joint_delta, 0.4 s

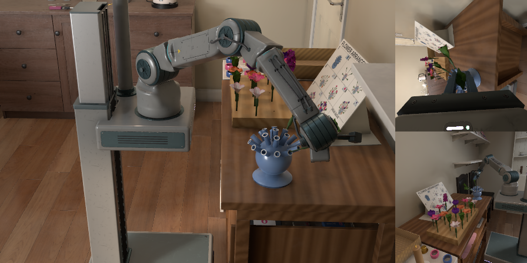R joints 42 59 -15 62 52 103 -62, 531 -329 215, 18 80 -58, 6 -59 -80, 20. Torso joints 529. Base. Camera 259 -1597 889, -4 89 -45, 100 4 0

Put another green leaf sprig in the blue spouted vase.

R477486482565508471464491 B500500500
